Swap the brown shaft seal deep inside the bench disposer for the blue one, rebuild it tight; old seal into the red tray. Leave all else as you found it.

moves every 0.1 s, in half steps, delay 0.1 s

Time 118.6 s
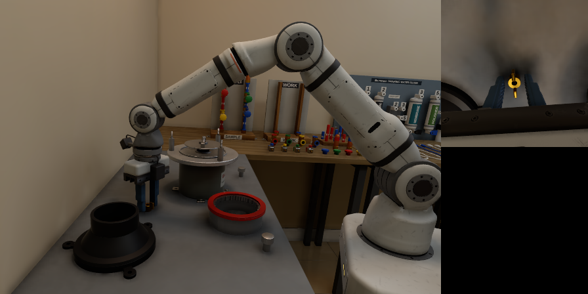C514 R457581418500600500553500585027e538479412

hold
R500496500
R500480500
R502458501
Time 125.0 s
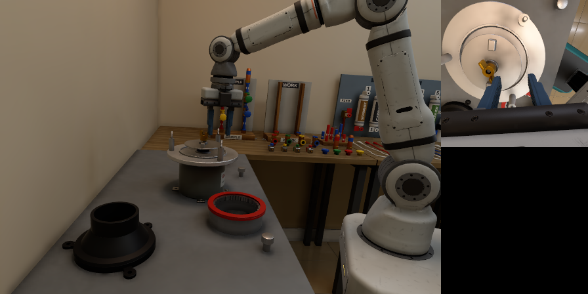C514 R500537452499600500596501528042e582452418

R449502533500476500500
R463502557500476500500
R489500565499476502500
R516500559499476502500
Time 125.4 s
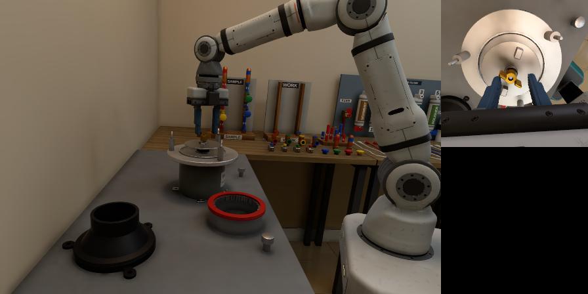C514 R490538457500600500589500545042e573456422

R541498528502476501500
R553500500503474499500
R546500468503474499500
R528498449500476500500
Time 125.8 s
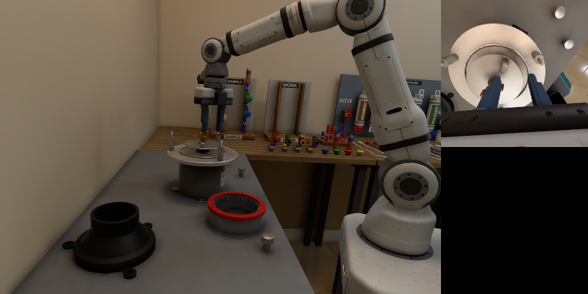C514 R497538464500600500580500560042e576455423

R497498447498476499500
R467500463500476500500
R444502491500474500500
R437502518500474500500
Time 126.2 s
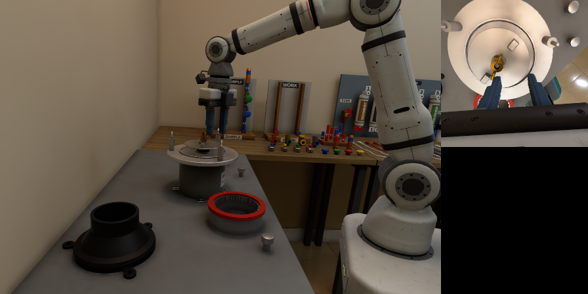C514 R497538455500600500568500574042e579453420

R448502544498476499500
R471502557499476502500
R506500552499476502500
R536498536502476501500
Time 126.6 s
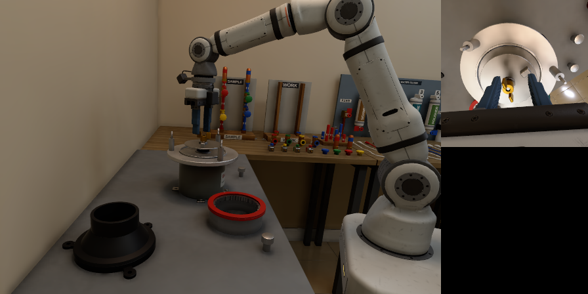C514 R487538463500600499550500586043e569458426

R552498509502476501500
R555498479500474500500
R538498458500474500500
R508500450500474500500
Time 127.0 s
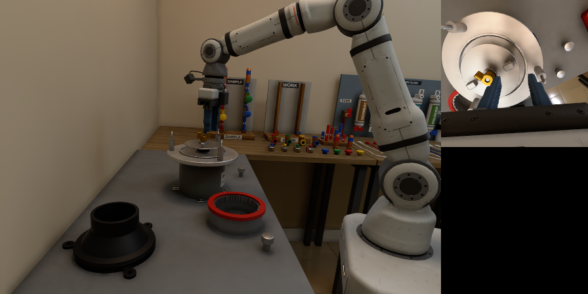C514 R497538463500600500534500594042e578454423

R470502458501476498500
R445502475501476498500
R432502500498476499500
R440502517497476501500
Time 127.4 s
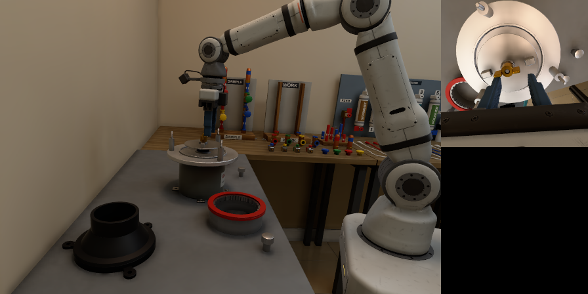C514 R492538457500600501518499598042e574455421

R485504504
R531506480502496501500
R536510476
R512516489
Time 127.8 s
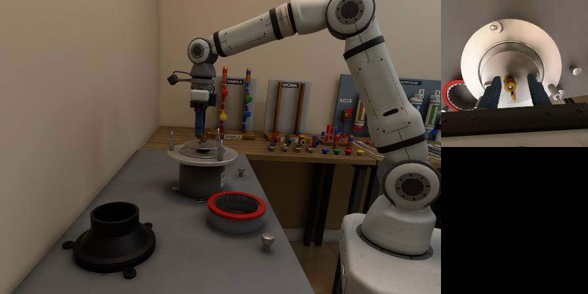C514 R488539456500600500507500600042e571457422

hold
R500504500
R503498499
hold
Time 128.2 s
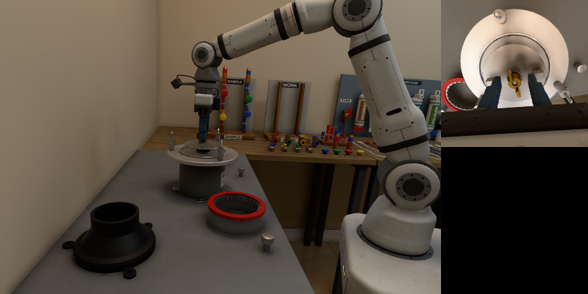C514 R489541455500600500507500600042e572456422

R500500500500500500460
R500498500500500500460
R500498500500500500460
R500500500500500500461
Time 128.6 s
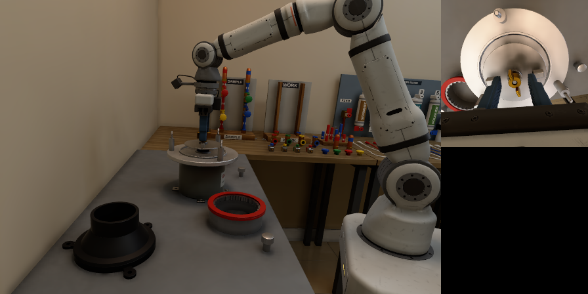C514 R489541455500600500507500600035e572456422

hold
hold
hold
hold
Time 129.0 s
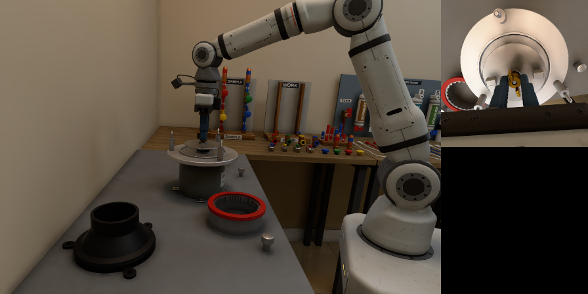C514 R489541455500600500507500600019e572456422

R500500500500506500500
R500500500500538500500
R500500500500574500500
R500500500500592500500
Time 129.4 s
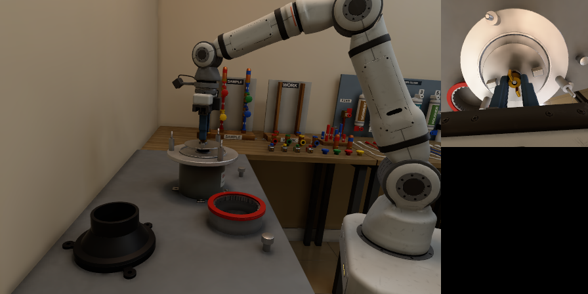C514 R489541455500600500526500597019e572456422

R500500500500594500500
R500500500499594502500
R500500500499592502500
R500500500500582500500
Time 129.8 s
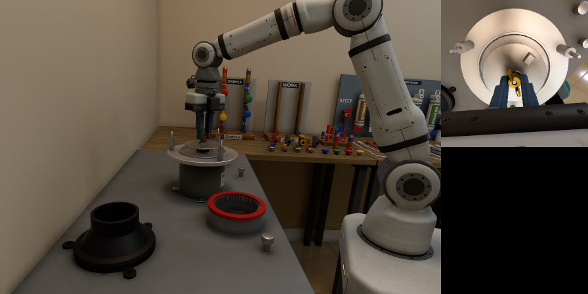C514 R489541455500600500581500558019e572456422

R500500500500570500500
R500500500500554500500
R500500500500540500500
R500500500500524500500
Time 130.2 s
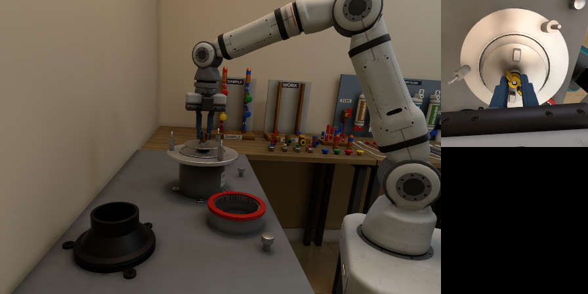C514 R489541455500600500599500516019e572456422

hold
R500500500500506500500
hold
R500500500500506500500
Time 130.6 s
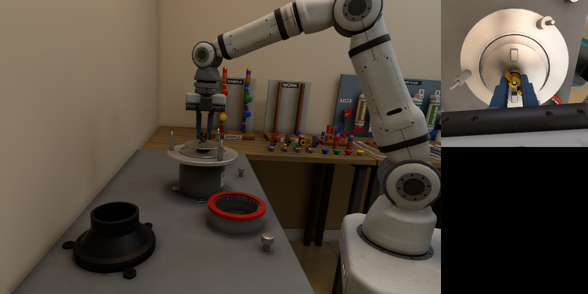C514 R489541455500600500600500509019e572456422

R500500500500506500500
R500500500500500500500
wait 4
R500498500500500500540
R500498500500500500540
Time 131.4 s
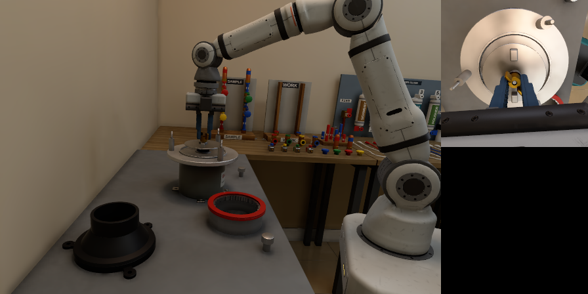C514 R489541455500600500600500508019e572456422

R500496500500500500540
R500494500500500500540
R500480500500500500532
R501464498
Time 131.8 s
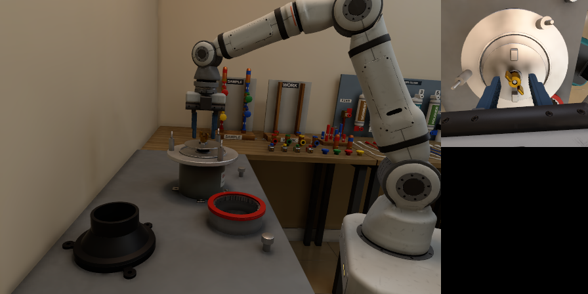C514 R489541455500600500600500508049e572456422

R502446497500498500500
R507440490
R520458463500492500500
R536482433500484500500
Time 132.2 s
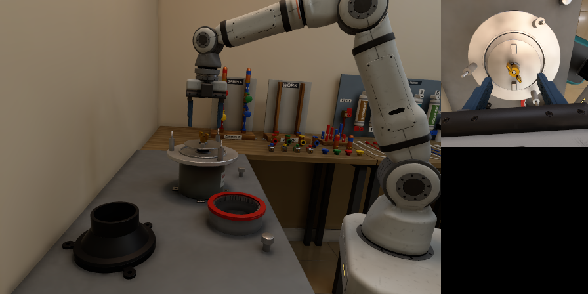C514 R490529453500600500600500510072e577454419

R549508407500472500500
R555532397498464499500
R555552397498460499500
R554564403500460500500
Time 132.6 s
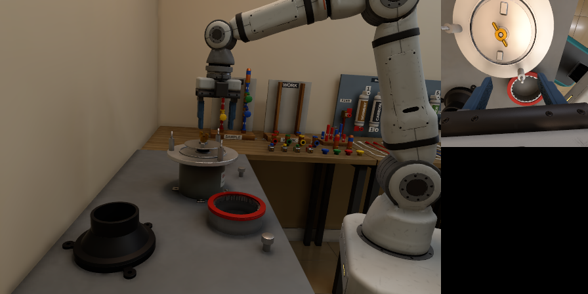C514 R499532436500600500596500528072e586450413

R549576410500460500500
R542586420498460499500
R534596436498462499500
R527600453498468499500
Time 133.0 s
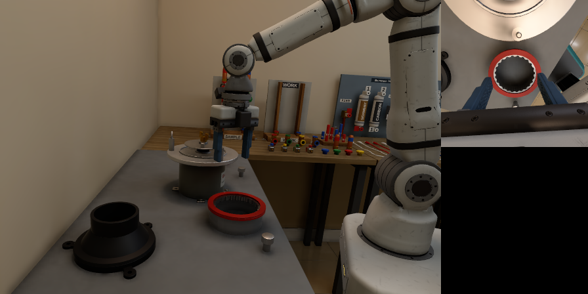C514 R510548417500600501584500555072e592449408

R516582472497478501500
R506558487499490502500
R502530497
hold
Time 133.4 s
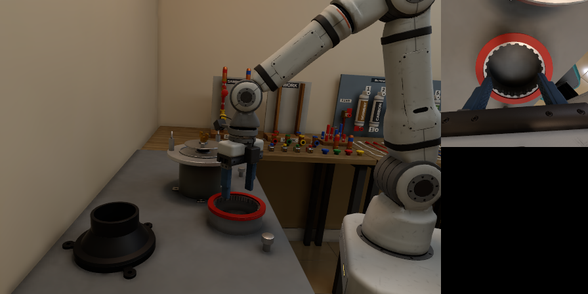C514 R513565410500600500573500568072e587450407

hold
hold
hold
R499518502
R499538502
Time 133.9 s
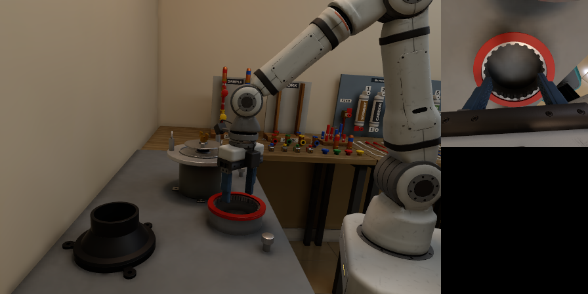C514 R513567410499600500573500568072e585450407

R498544499
R500536500
R503520499
R500506500
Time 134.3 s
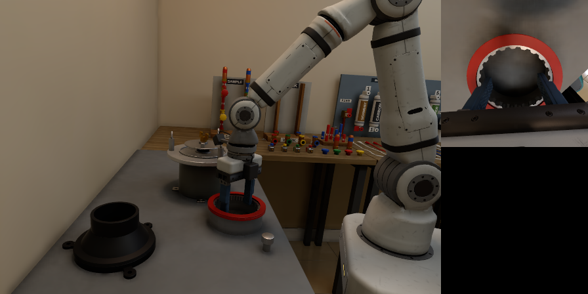C514 R513575410500600500573500568072e580452407

hold
hold
R500498500500500500528
hold
R500496500
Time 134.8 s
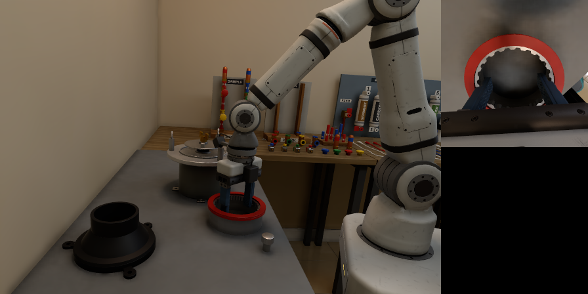C514 R513575410500600500573500568072e580452407

hold
R500496500
R500492500
R500476500
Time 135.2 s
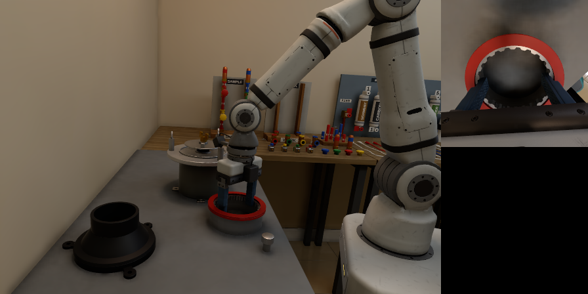C514 R513575410500600500573500568086e580452407

R500456500
R500430500
R500410500
R500388500
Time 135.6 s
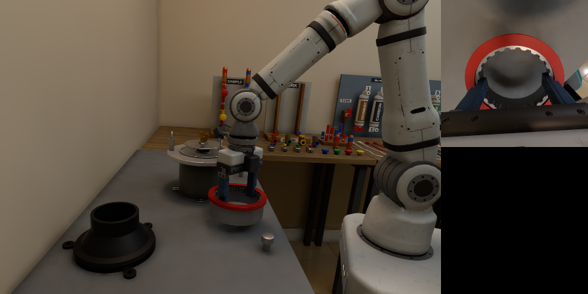C514 R513564410500600500573500568086e589449407

R500378500
R497372505
R493374514
R480386537
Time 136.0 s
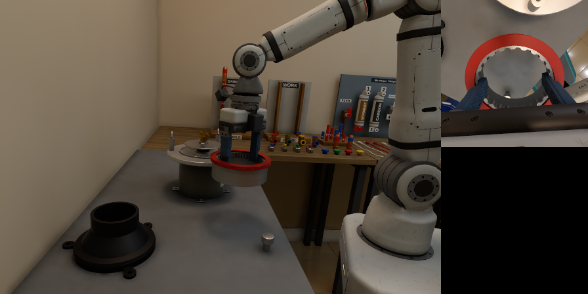C514 R513542411500600500573500568087e599448406

R466402561
R451428586
R446452601
R443476609
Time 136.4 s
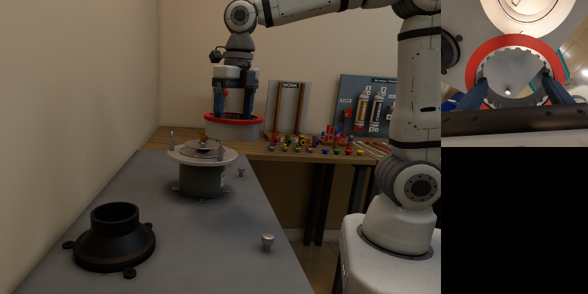C514 R507521423500600500573500568087e597448408

R442494610
R444514607501500498500
R449528596
R465536566
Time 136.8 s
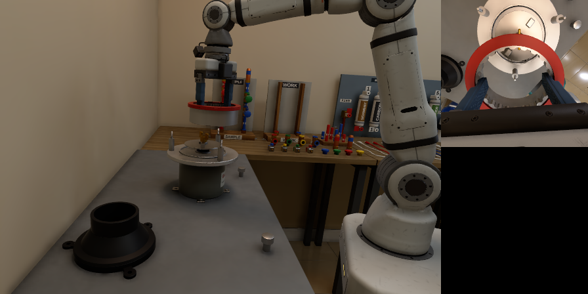C514 R495519446500600500573500568087e582452416

R484534535
R494520513
hold
hold
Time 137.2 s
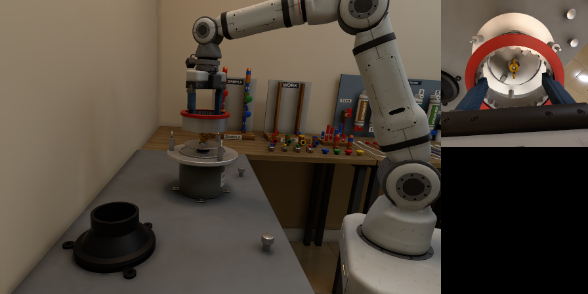C514 R489527455501600500573499568087e574455421

R501496498
hold
hold
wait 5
R501500498
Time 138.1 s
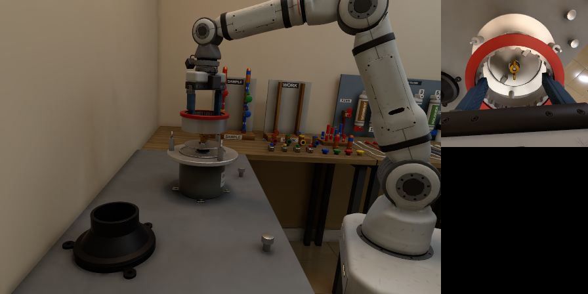C514 R489527455501600500573499568087e574455421

R501506498
R500516500
R502522501
R503526499
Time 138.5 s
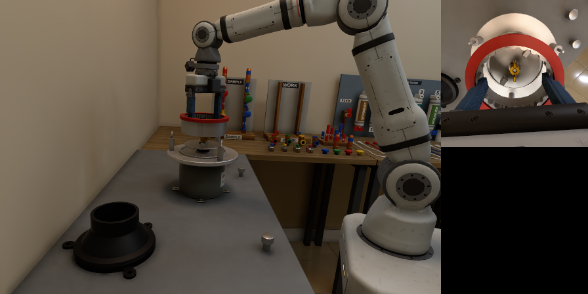C514 R489530455501600500573500568087e574455421

R501524498
R501524498
R500526500
R502526501
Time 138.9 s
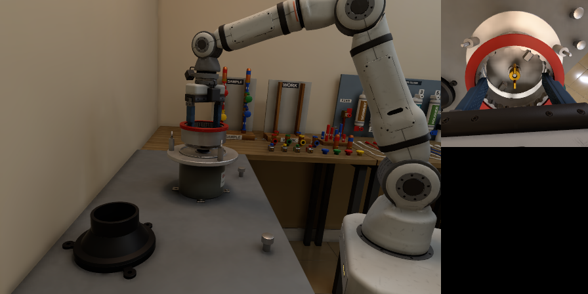C514 R489536455501600500573499568087e573456421

R502524501
R503522499
R501522498
R501518498
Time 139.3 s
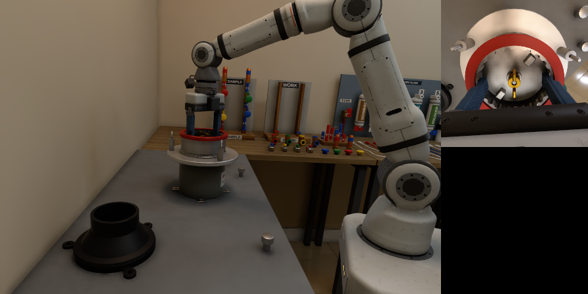C514 R489542455501600500573499568087e572456422

R500510500
hold
R500504500
hold
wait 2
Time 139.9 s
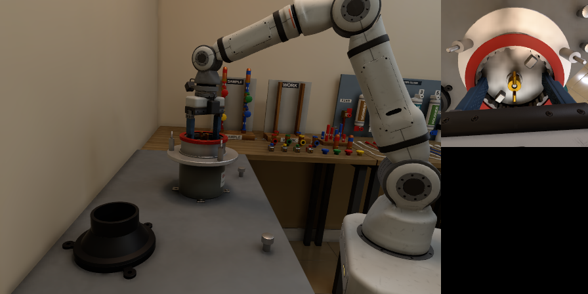C514 R489544455500600500573500568087e571457422

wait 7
R502504501500500500490
R502502501500500500490
R502502501501500498490
R501496498500500500490
R501482498500500500495
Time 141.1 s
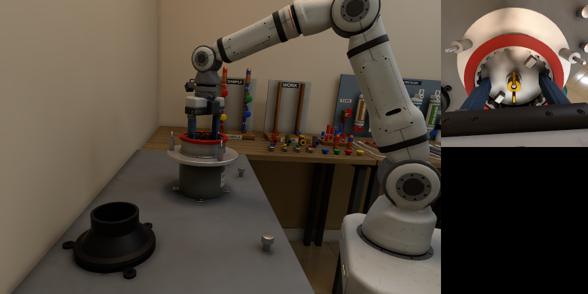C514 R489544455501600500573500568077e571457422

R500464500
R498440499
R495426489500496500500
R484428467500488500500
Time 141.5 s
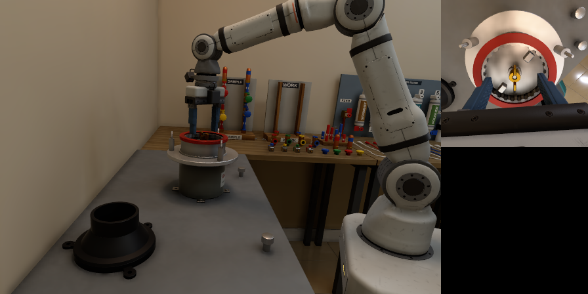C514 R489534455500600500573500569072e573456421

R470444441500478500500
R456472415500464500500
R449498397500452500500
R446518391500448500500
